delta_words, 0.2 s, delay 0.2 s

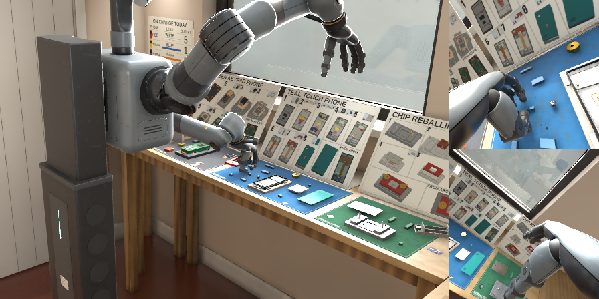R 316 230 1397, 0 100 1, 73 -1 68, 96, tips 17 -13 122, 29 106 123, 6 107 125, -18 107 121. L 101 654 1713, 1 100 1, -46 1 -89, 6, tips 17 -31 107, 25 -62 109, 6 -44 75, -13 -41 67. Base. Camera 667, 1 32 95, 100 -3 0

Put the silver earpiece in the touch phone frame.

R right 0 L down 4 tipaway 0 close 1t500500500i500501500m500500500r500500500
